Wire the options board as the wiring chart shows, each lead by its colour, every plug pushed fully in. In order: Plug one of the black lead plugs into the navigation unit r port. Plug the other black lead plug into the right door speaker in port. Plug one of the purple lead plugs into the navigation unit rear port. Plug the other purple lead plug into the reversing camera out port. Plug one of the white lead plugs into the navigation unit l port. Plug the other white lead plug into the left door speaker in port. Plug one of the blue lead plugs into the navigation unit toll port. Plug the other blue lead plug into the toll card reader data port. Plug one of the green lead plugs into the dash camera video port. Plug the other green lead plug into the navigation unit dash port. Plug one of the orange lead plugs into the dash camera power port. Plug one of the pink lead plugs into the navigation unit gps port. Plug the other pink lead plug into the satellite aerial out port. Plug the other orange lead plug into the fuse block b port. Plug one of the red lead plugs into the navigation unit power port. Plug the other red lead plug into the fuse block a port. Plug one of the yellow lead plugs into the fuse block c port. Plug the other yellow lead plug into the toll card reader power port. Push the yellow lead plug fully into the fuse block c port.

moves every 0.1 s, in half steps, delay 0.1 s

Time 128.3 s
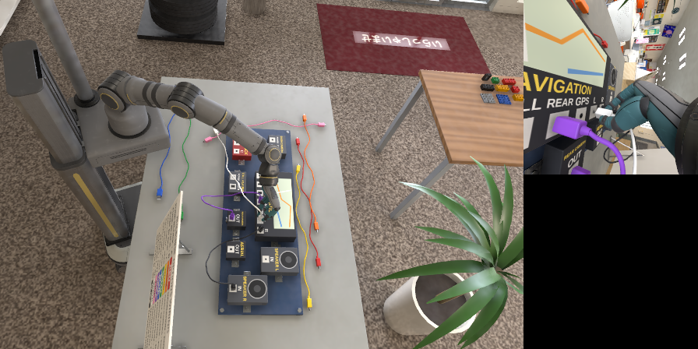C558 R531773373454577455566495425003t513528604i513549605m505538552e467698430

R495524504t505526488i506475487
R497524503t505528486i506472484
Rt506529485i507470483
hold
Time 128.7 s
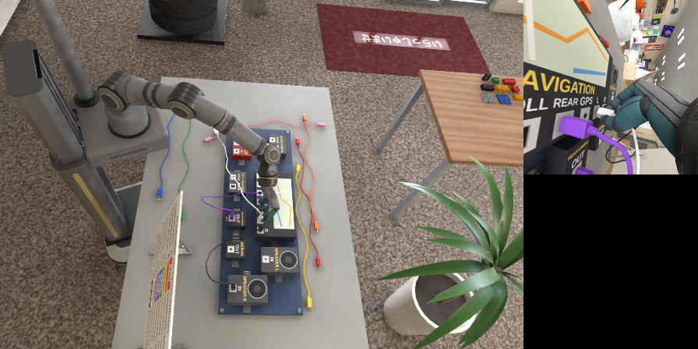C558 R531774373454577455566495425001t512530603i513550605m505538552e467699430

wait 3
R498508501t503515494i503483493
R500504500t500501500i500499500
Rt500499500i500501500
Rt501498500i500501500
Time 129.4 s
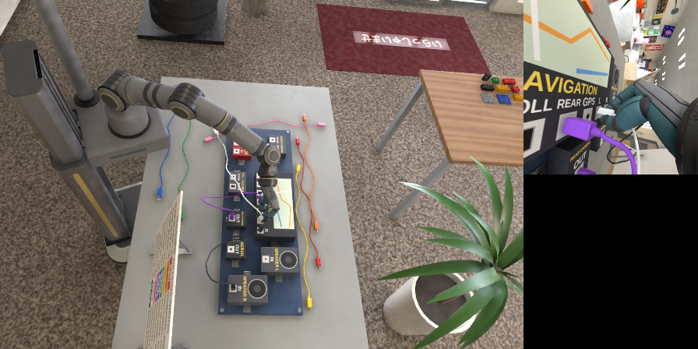C558 R531775373454577455566495425002t511530603i513551605m505538552e467700430

R500500500t501498500i500501500
Rt501498500i500502500
Rt500498500
R502496504
R512478512t500498501m500499504
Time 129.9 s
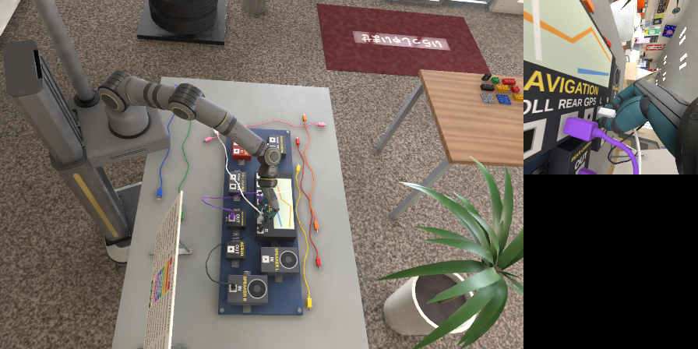C558 R531775373454577455566495425007t512526603i513554605m505538552e467700430

R527460525499500498500t501496501i500503500
R545442541497498497500t501494501i500504500m500499506
R559436555492496492500m500500504
R574446572479488483500i500502500
